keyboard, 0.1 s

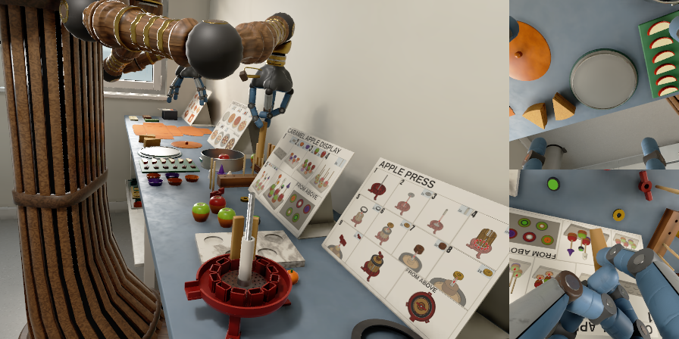R 53 169 1124, -4 99 11, 16 -10 98, 0, tips 0 34 121, 18 0 181, 0 20 182, 18 0 148. L -319 193 1824, 0 100 0, 72 0 -69, 195, tips 0 110 179, 110 0 179, 0 -110 179, -110 0 179. Base. Camera 479, 3 28 96, 100 -9 0

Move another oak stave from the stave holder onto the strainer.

R> d1 r1 s24 q1
